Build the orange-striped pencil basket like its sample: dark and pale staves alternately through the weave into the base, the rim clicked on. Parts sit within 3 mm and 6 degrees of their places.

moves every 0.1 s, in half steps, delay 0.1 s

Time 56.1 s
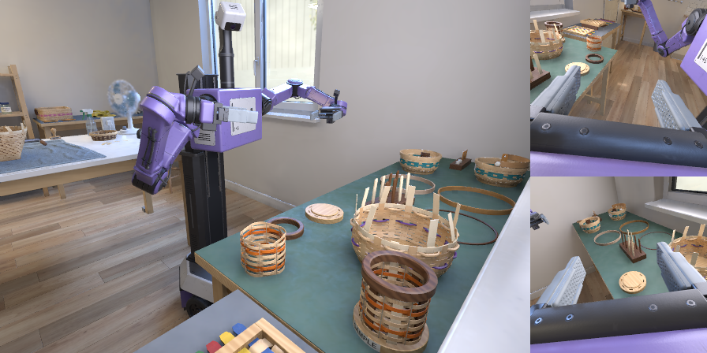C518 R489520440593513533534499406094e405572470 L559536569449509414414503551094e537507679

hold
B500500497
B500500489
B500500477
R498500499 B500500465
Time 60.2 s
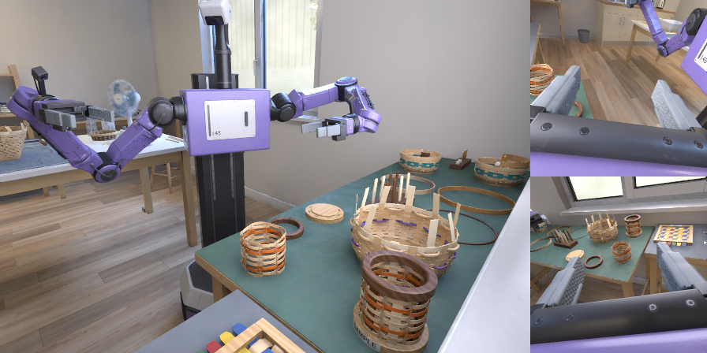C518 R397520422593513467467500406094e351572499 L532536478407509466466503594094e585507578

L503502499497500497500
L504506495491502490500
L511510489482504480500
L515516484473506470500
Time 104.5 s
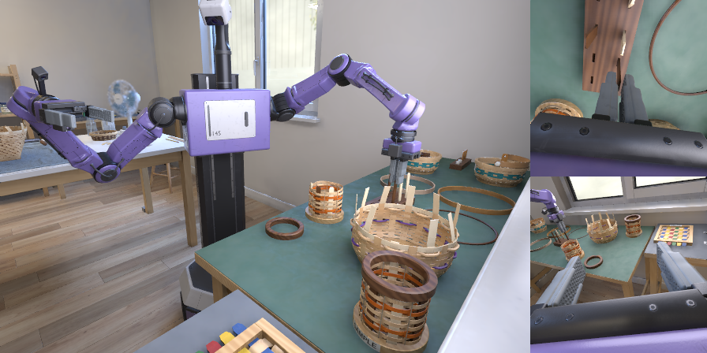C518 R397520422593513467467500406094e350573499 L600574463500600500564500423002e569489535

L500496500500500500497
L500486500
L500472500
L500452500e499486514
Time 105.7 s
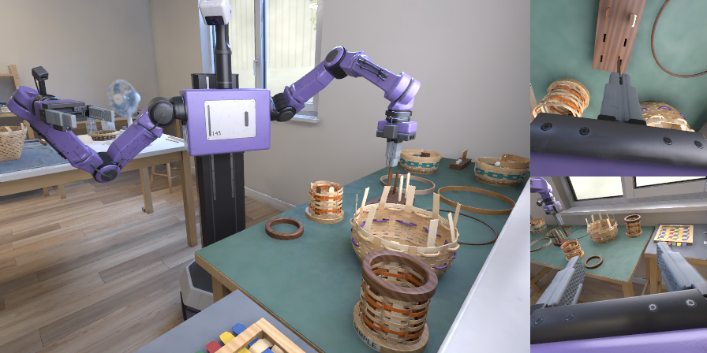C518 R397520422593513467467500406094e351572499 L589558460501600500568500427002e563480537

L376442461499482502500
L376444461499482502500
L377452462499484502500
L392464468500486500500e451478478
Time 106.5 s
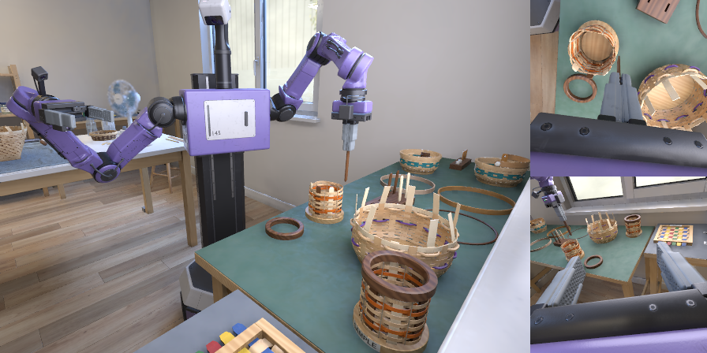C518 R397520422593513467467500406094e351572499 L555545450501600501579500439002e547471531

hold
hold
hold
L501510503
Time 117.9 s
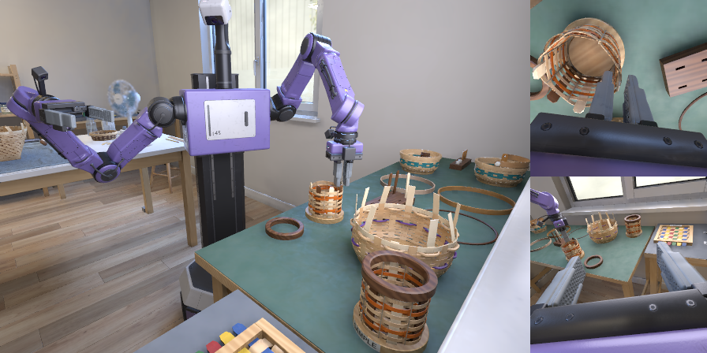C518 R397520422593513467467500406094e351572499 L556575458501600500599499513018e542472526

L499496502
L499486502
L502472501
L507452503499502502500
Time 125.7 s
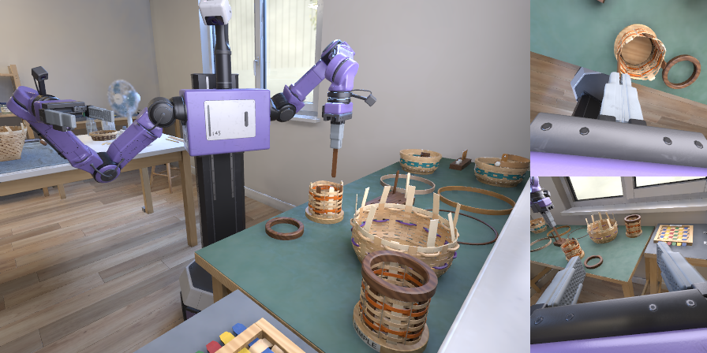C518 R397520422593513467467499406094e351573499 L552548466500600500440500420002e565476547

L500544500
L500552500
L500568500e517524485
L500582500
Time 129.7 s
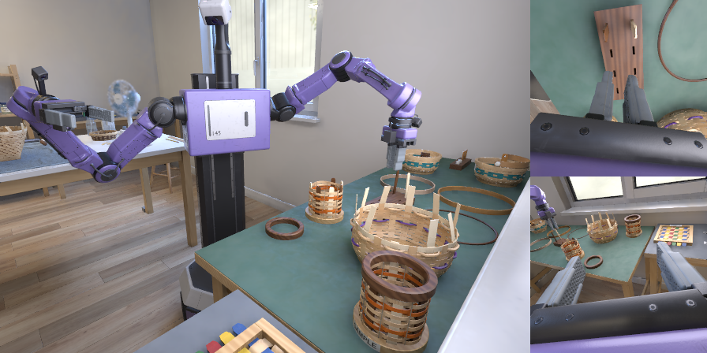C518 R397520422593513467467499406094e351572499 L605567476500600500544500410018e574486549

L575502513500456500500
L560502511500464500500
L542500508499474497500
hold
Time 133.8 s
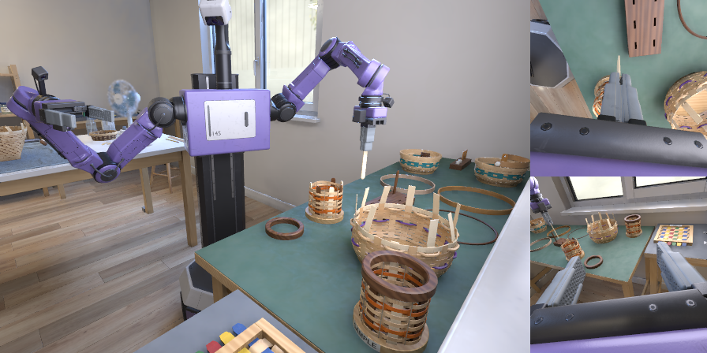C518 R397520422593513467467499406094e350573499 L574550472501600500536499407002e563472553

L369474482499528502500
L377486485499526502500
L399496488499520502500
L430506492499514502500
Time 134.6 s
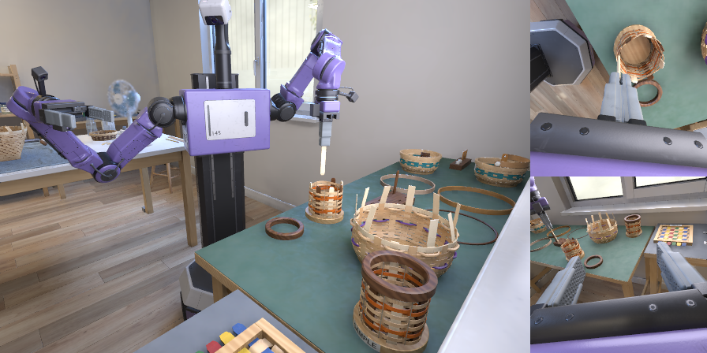C518 R397520422593513467467500406094e351572499 L543546468500600500514499401002e554467548

hold
L501510498
L501520498
L502530501
L502536501
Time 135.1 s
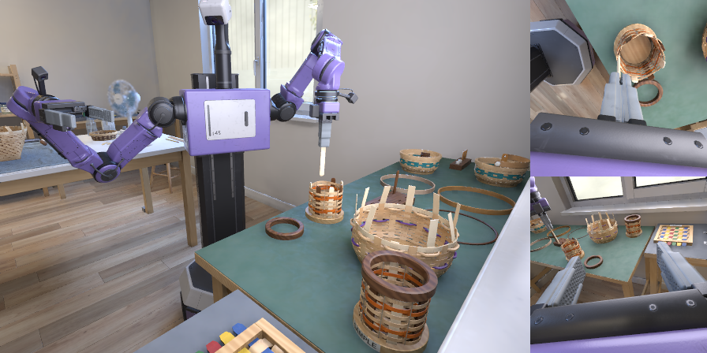C518 R397520422593513467467499406094e351572499 L543548468500600499514499401002e554467547

L502544501
L500552500
L500568500500502500500
L500582500
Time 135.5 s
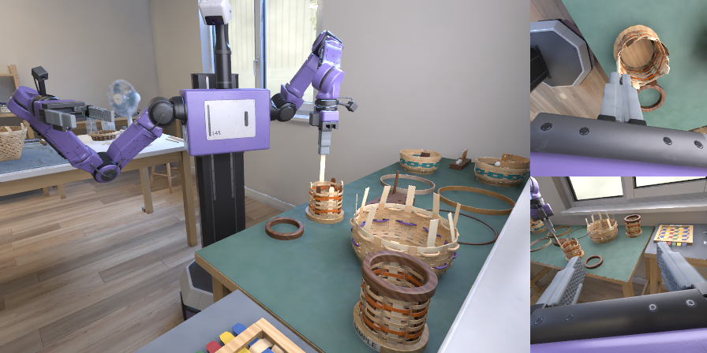C518 R397520422593513467467499406094e351572499 L543555468500600500514500401002e555469545

L499586502e514526469
L499578502500500500500
L499560502
L500544500
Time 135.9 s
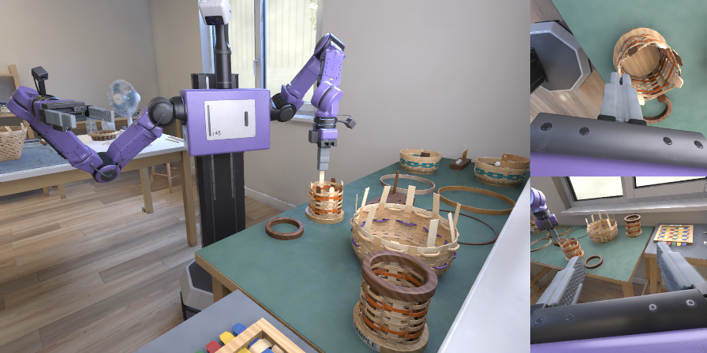C518 R397520422593513467467500406094e351573499 L543568468500600500513500401002e557473540

L500532500
L500526500
hold
L500508500
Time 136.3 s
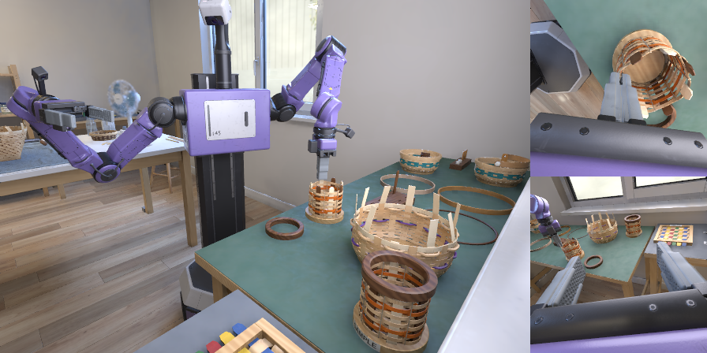C518 R397520422593513467467500406094e351573499 L543574468500600500513500401002e557474538

hold
hold
L500502500500500500516
hold
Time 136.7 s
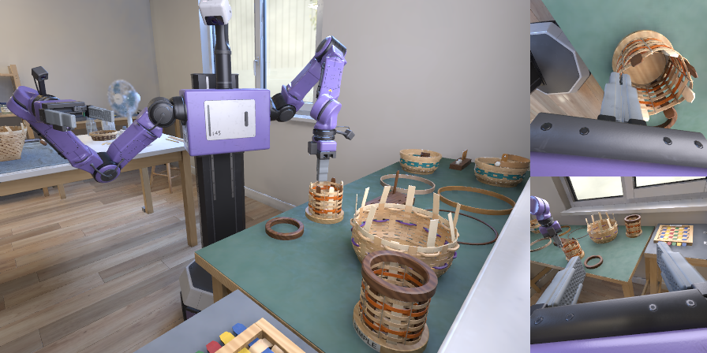C518 R397520422593513467467499406094e351573499 L543574468500600500513500401002e557474538

hold
hold
L500492500
L500482500
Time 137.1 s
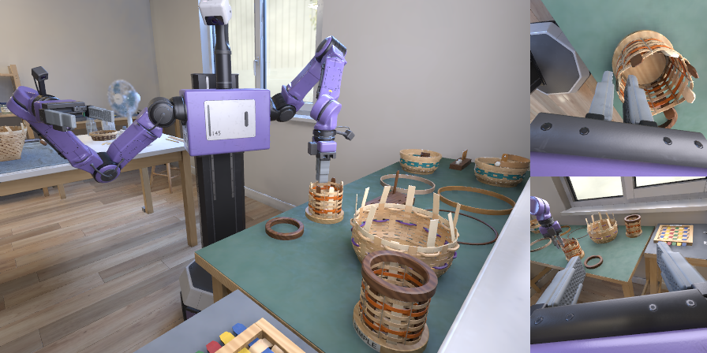C518 R397520422593513467467500406094e351573499 L543574468500600500513500401018e557474538

L504464501
L511444504500498500500
L535442510500494500500
L566458518500486500500
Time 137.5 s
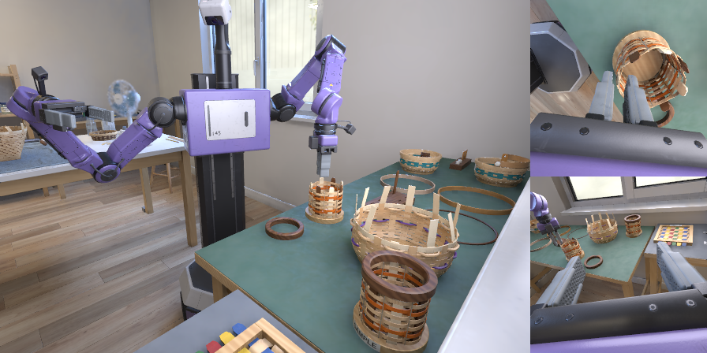C518 R397520422593513467467500406094e351573499 L544569469500600500514500401018e557473540

L597482526500478500500
L619498532500470500500
L630504535500468500500e541520544
L633506538500466500500
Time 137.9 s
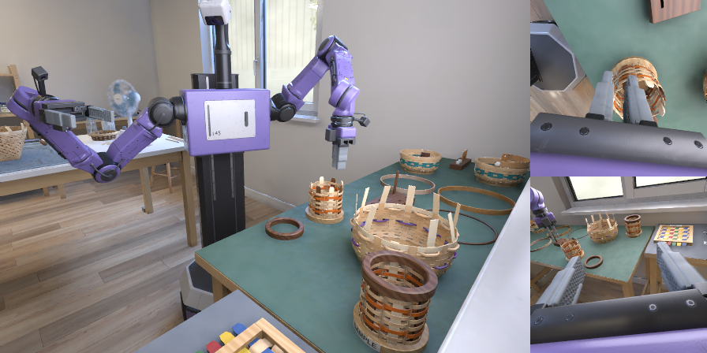C518 R397520422593513467467500406094e351573499 L559565472500600499526499403018e561472547

L635506539500468500500
L635506539501468498500
L636506537501468498500
L636506537501466498500
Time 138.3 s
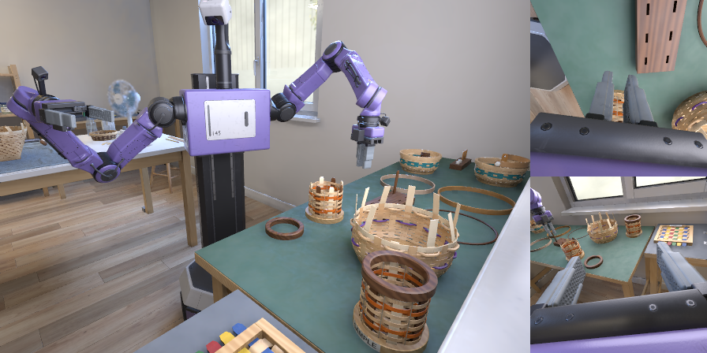C518 R397520422593513467467499406094e351573499 L584566479500600499545499411018e568477555

L630506535501468498500e529530514
L622506534500470500500
L603504528501474498500
L575504521501480498500
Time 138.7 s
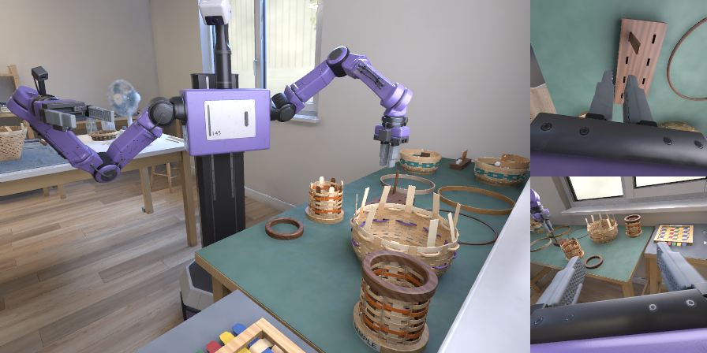C518 R397520422593513467467499406094e351572499 L602567484500600499558500419018e572481556

L546502514501488498500
L521500506
hold
hold
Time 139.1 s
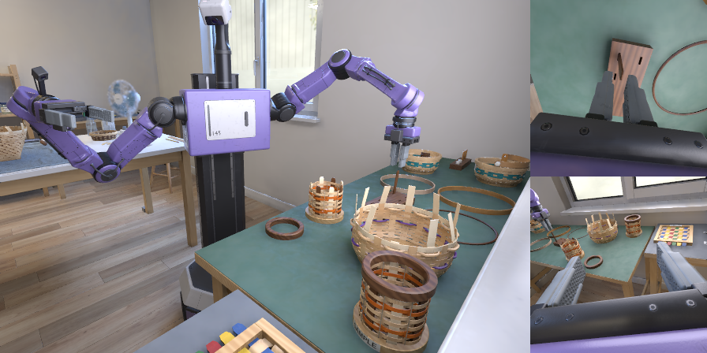C518 R397520422593513467467500406094e351572499 L610567486500600500564500423018e574483556

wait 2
L501512498
L501526498
L501538498
L501540498
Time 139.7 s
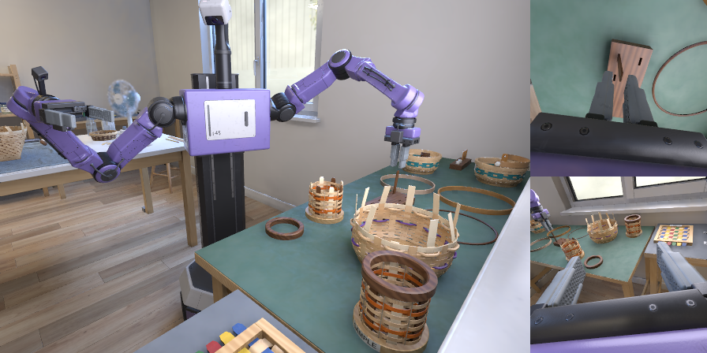C518 R397520422593513467467499406094e351572499 L610569486501600500564500423018e574484555

L500530500
hold
hold
hold
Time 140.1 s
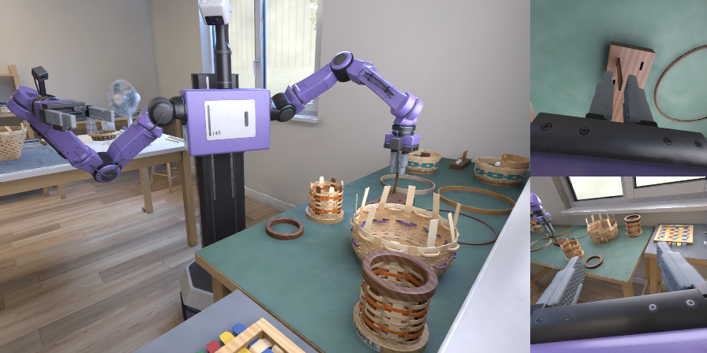C518 R397520422593513467467500406094e351572499 L610574486501600500564500423018e575485555

hold
L500500500502500501492
hold
L500500500500500500496
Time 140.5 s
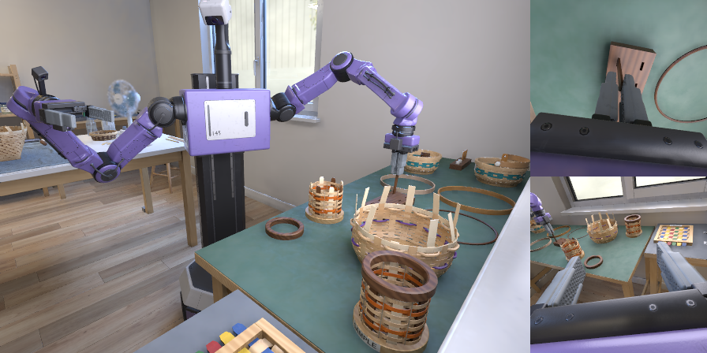C518 R397520422593513467467499406094e351572499 L610574486500600500564500423010e575485554

hold
L500500500499500502497
hold
L500492500
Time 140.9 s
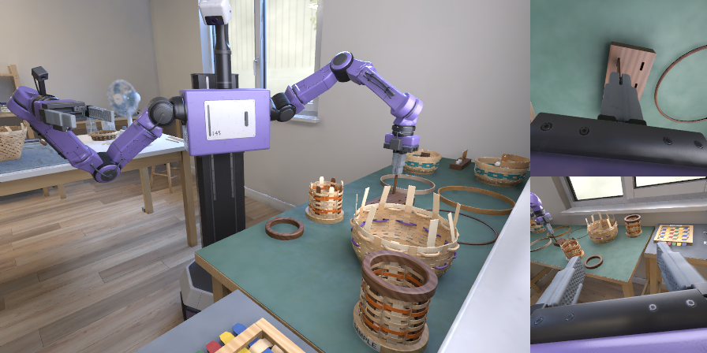C518 R397520422593513467467499406094e351572499 L610574486500600500564500423002e575486554

L500480500500500500500
L500460500
L500440500
L496436499
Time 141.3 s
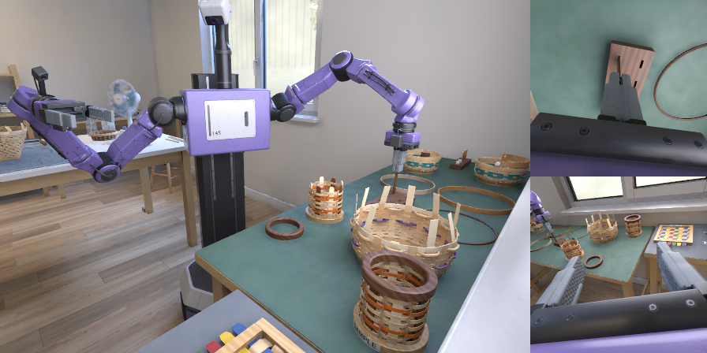C518 R397520422593513467467499406094e351572499 L610569486500600500564500423002e574484555

L490448498
L473462493500498500500
L448470486500496500500
L420468474500492500500e472466500
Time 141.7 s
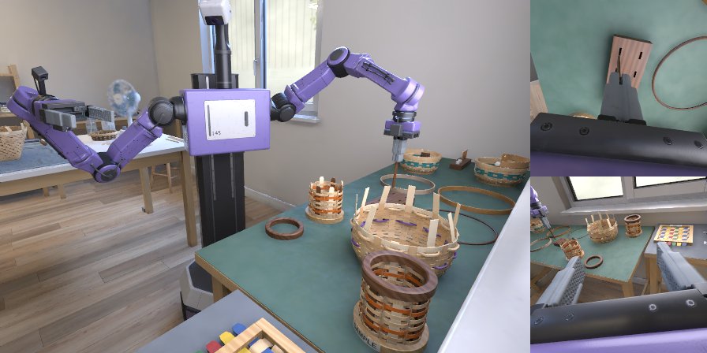C518 R397520422593513467467499406094e351572499 L608562485500600500564500424002e572481556

L392462468500490500500e462458493
L376456461500490500500e452454490
L369454461500490500500e446452485
L367454460502488501500e443454481
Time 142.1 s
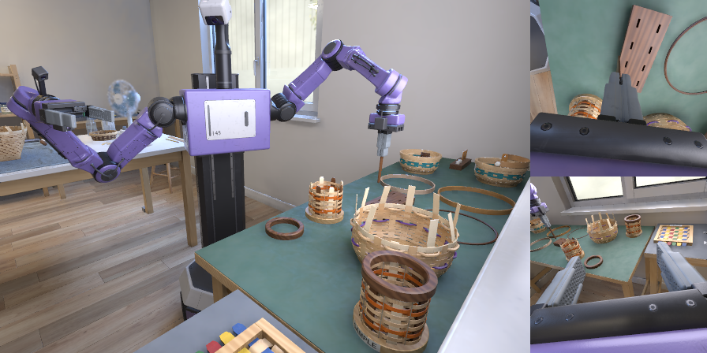C518 R397520422593513467467500406094e351572499 L591556480501600500568499427002e566475556

L367454462501488503500
L365454461499488502500
L366456459499488502500
L364464459500488500500
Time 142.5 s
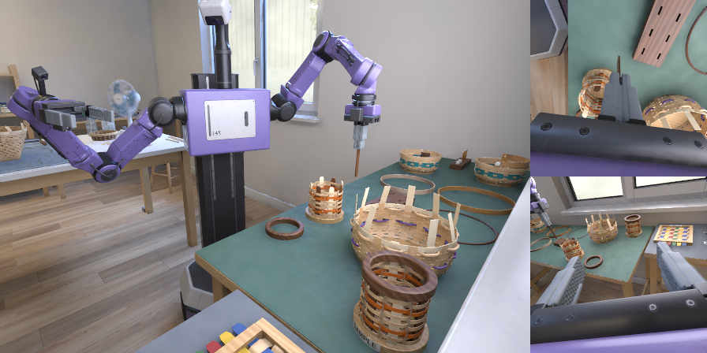C518 R397520422593513467467499406094e351572499 L566547473501600500574499432002e554466552

L362478458500488500500
L366490459500490500500
L375498463499490502500
L398504470499492502500
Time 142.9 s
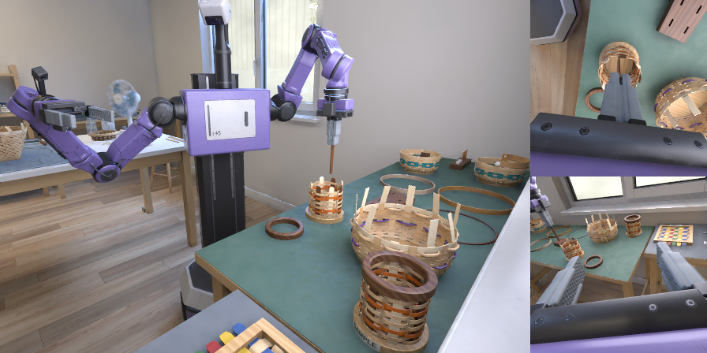C518 R397520422593513467467500406094e351572499 L545545467501600500578499437002e542461545

L429508478
L460508488
L483506495
hold
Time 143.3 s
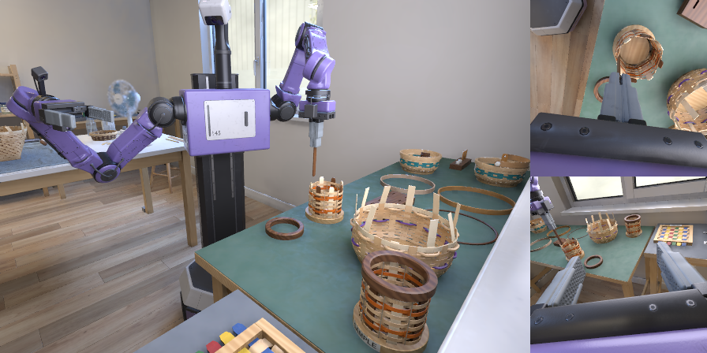C518 R397520422593513467467500406094e351572499 L535546464501600500579499439002e538461543

hold
hold
L500510500
L501520498500498500500
L502530501
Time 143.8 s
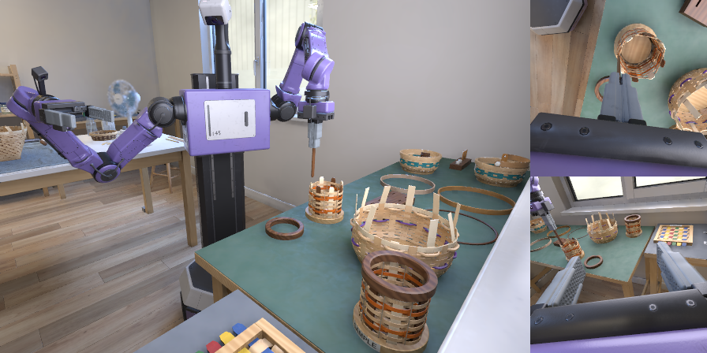C518 R397520422593513467467500406094e351572499 L535546464500600500579500439002e538461542

L502536501
L500542500
L500552500
L500568500
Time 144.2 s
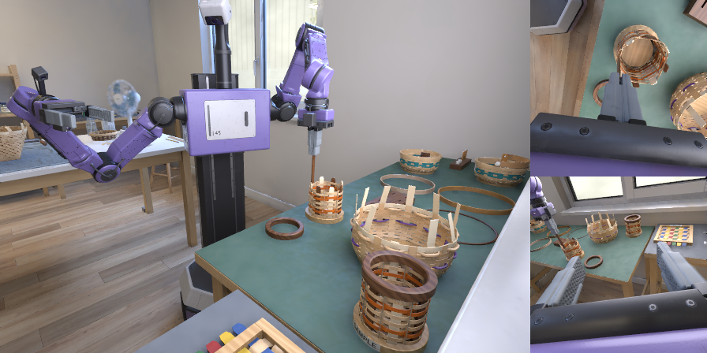C518 R397520422593513467467500406094e351572499 L535552464500600500580500440002e538462540

L499584502
L499584502
L499576502
L499558502
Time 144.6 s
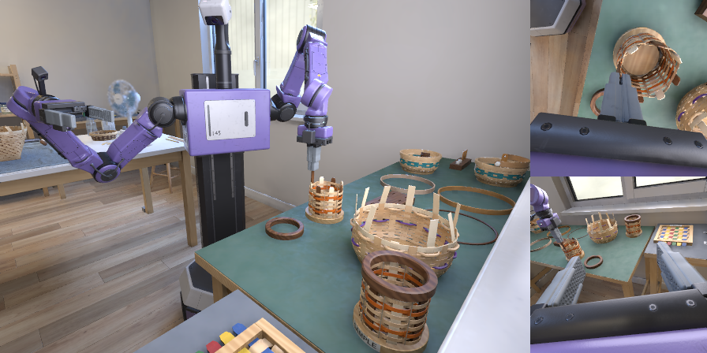C518 R397520422593513467467500406094e351572499 L535567464500600500580500440002e539465534

L500544500
L500532500
L502526501
L502518501
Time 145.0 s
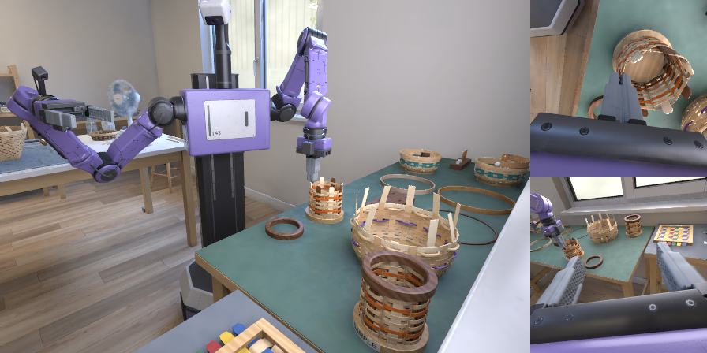C518 R397520422593513467467500406094e351572499 L535573464500600500580500440002e539467531

hold
hold
hold
L500502500500500500516
hold
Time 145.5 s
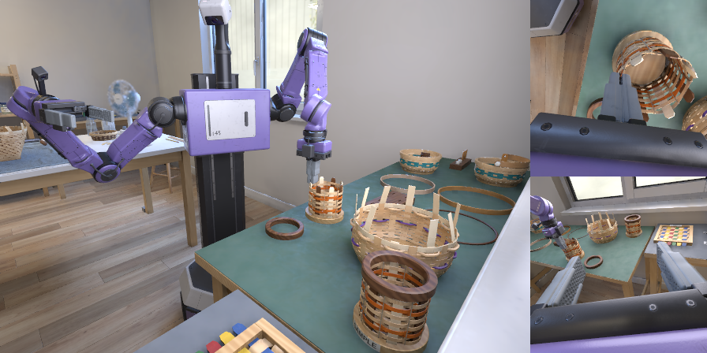C518 R397520422593513467467499406094e351572499 L535574464501600500580499440002e539468530

hold
hold
L499492502
L499480502
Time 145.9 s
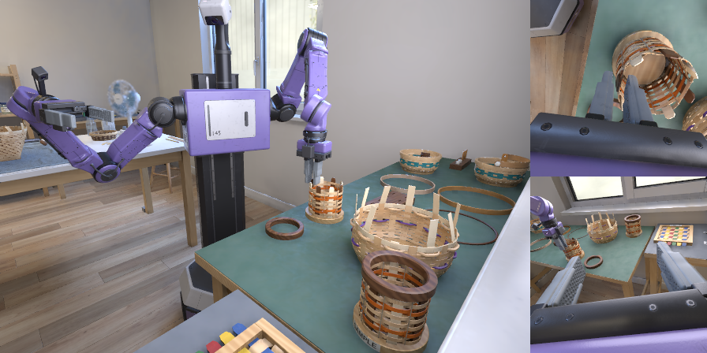C518 R397520422593513467467500406094e351572499 L535575464500600500580500440018e539468530

L498464499500502500500
L494452493500504500500
L487454488499512497514
L481466482498526495500e499498504
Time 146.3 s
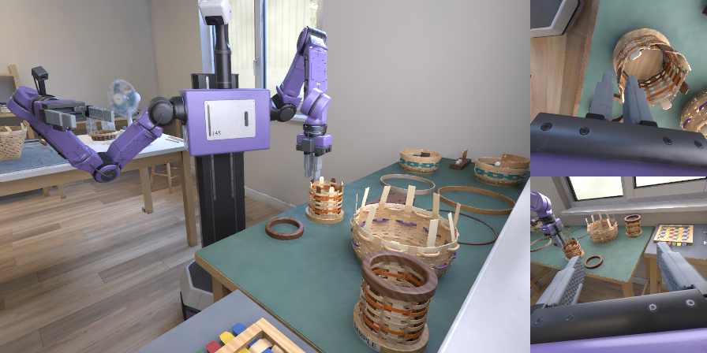C518 R397520422593513467467499406094e351572499 L534569464501600500579499439020e539466532

L478482478497538490500
L477494476497544490500
L476500473497546490500
L476502473497548490500
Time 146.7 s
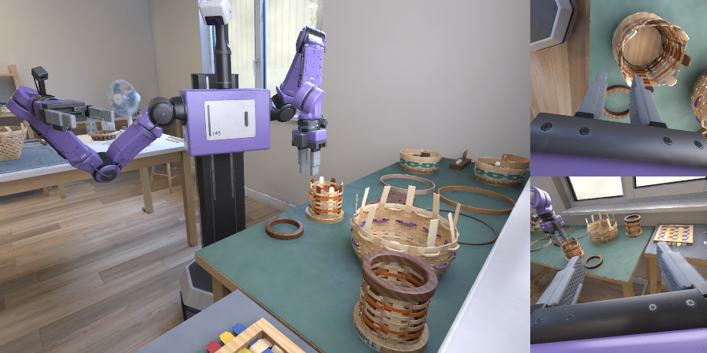C518 R397520422593513467467500406094e351573499 L530566460505600498562495422032e538466531

L474502473498548488500
L474502474496548488500
L474502474496548488500
L474504474496548490500
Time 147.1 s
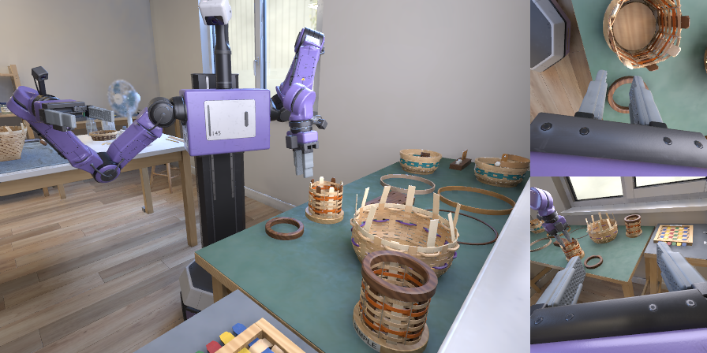C518 R397520422593513467467500406094e351573499 L526566455511599494539490408032e536468528

L475506475496548490500
L476508473497548490500
L475510475497546490500
L474512474497546490500
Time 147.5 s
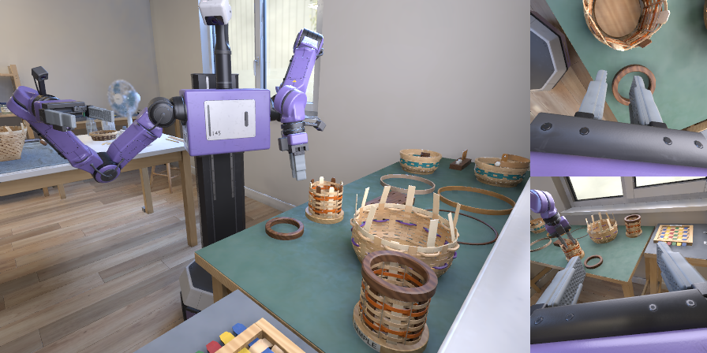C518 R397520422593513467467499406094e351573499 L522567451514598489512487402032e535469526

L475514475496546490500
L475516475496548490500
L477518476496548488500
L477518476496548488500
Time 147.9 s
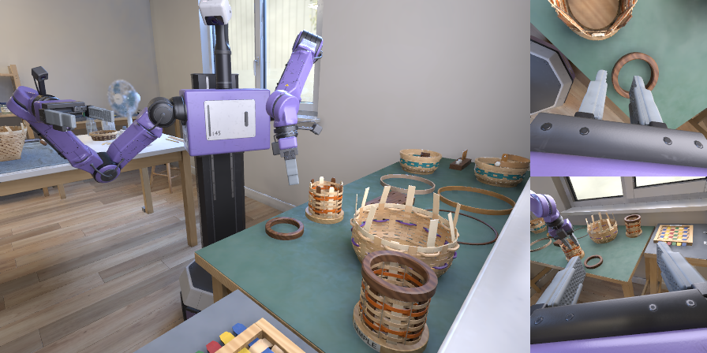C518 R397520422593513467467500406094e351573499 L518570447516597483485485402032e534471523

L478520478496548488500
L478520478496548490500
L478522478496548490500
L478522478497548490500e509520482
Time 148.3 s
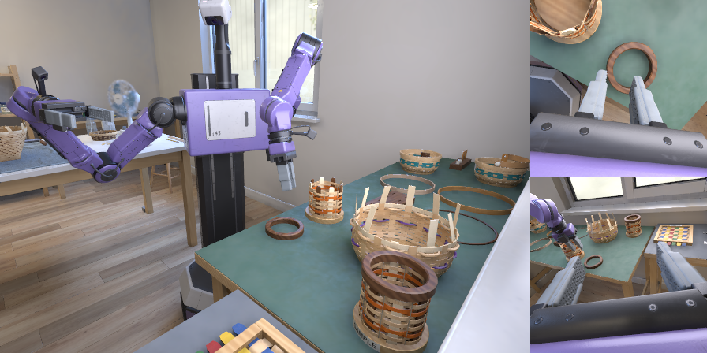C518 R397520422593513467467500406094e351573499 L515573443517596476458485410032e533473520

L478522478497546490500e509520482
L478522478497546490500e509522482
L477522478496548490500e505520483
L477522478496548490500
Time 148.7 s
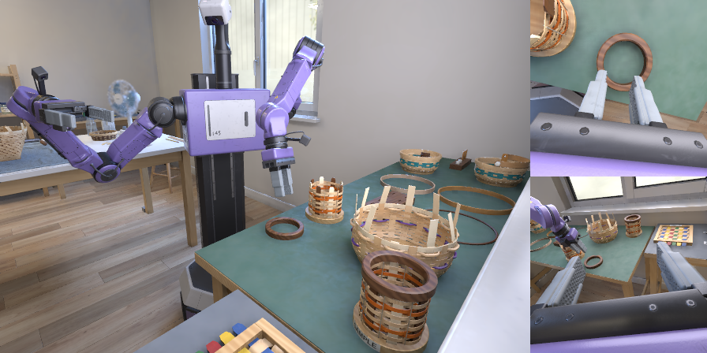C518 R397520422593513467467500406094e351572499 L511576440516595471438487423032e534476518

L477520478496548490500
L476522480496548488500
L476522480496548488500
L476522480496548490500
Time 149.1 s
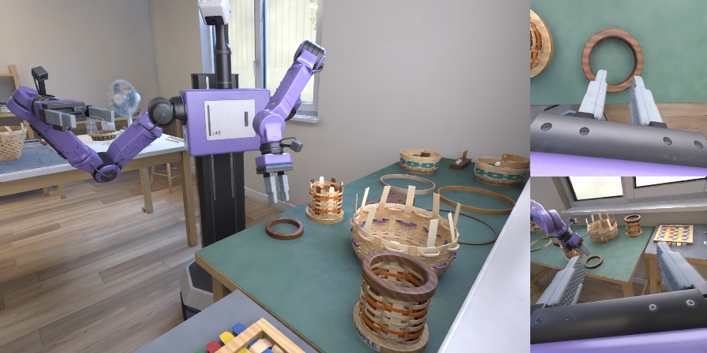C518 R397520422593513467467499406094e351572499 L507581436513593465417491446032e535480514

L477520478497546490500
L477520478497546490500
L478522478497546490500
L476524480496548490500
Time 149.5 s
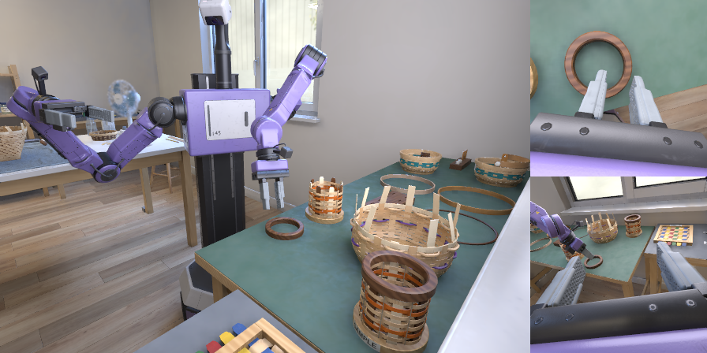C518 R397520422593513467467500406094e351572499 L503584433508592461405496469032e536484511

L479524483496542490500
L484524487497530492500e508526486
L490522494499518497500e506520490
Le507514494
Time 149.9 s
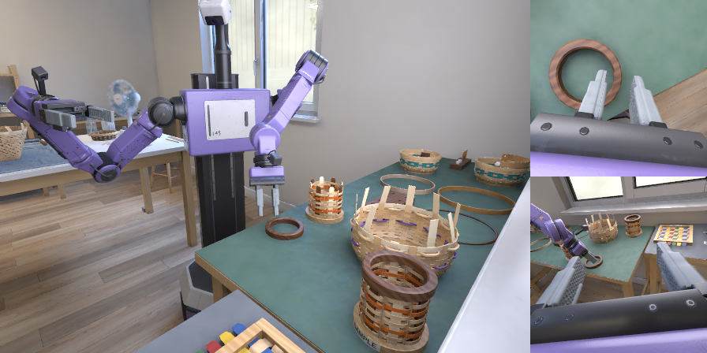C518 R397520422593513467467500406094e351572499 L500588430505591458401500489032e537489509

hold
hold
hold
L503508499
L504518500501498498500
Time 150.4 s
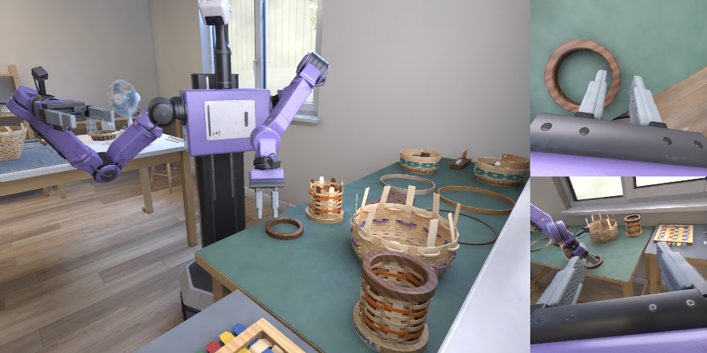C518 R397520422593513467467500406094e351573499 L500589430504591458400499490032e537489508

L504532500
L502540501
L502540501
L500534500
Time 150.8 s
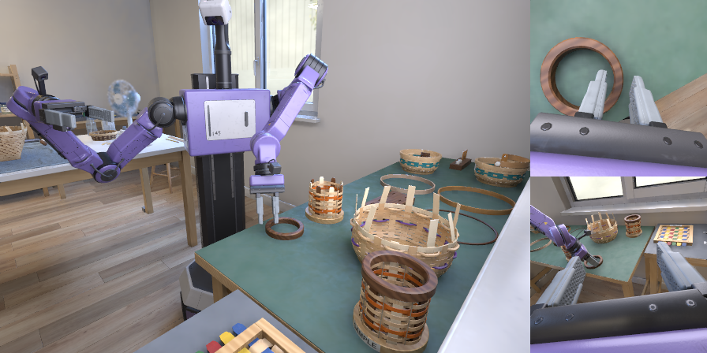C518 R397520422593513467467500406094e350573499 L500594430505591458401500489032e536491507

L502520501
L500510500
hold
hold
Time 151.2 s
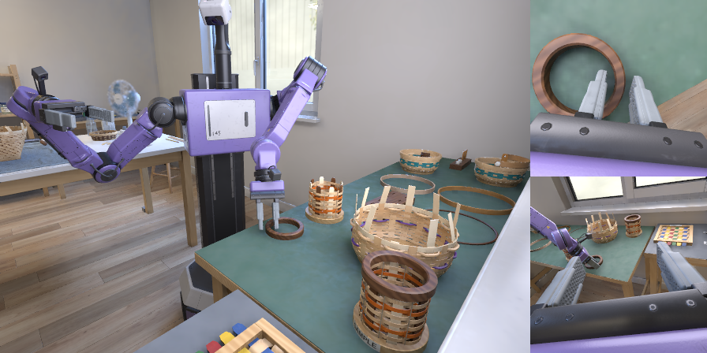C518 R397520422593513467467499406094e350573499 L500597430505591458401500489032e535493505

hold
L500500500500500500468
hold
hold
hold
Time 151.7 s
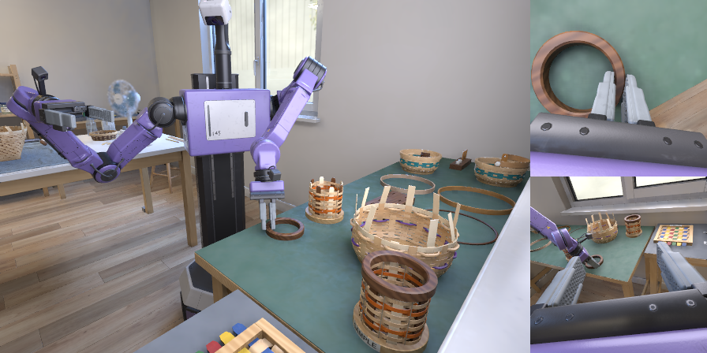C518 R397520422593513467467500406094e350573499 L500597430505591458401500489014e535493505

L500492500
L500480500
L505454504
L512422509500498500500e526460532
L520392514500494500500e535446548
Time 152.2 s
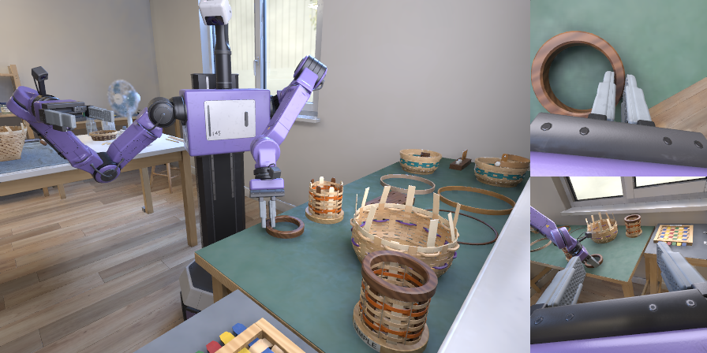C518 R397520422593513467467500406094e351573499 L501593430505591458401500489014e536490508

L529372520500492500500e539438559
L540372529500490500500e544438569
L557384540500490500500
L579412555500488500500
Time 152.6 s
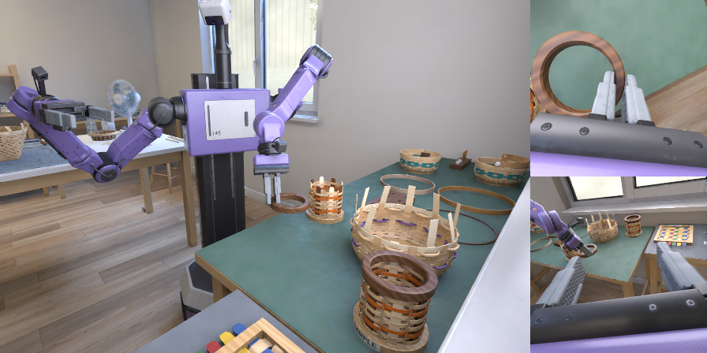C518 R397520422593513467467500406094e351572499 L506574434506590458401500485014e543480518

L600446568500488500500
L611474577502488501500
L613490578502490501500e573490592
L597498569502490501500e563500579
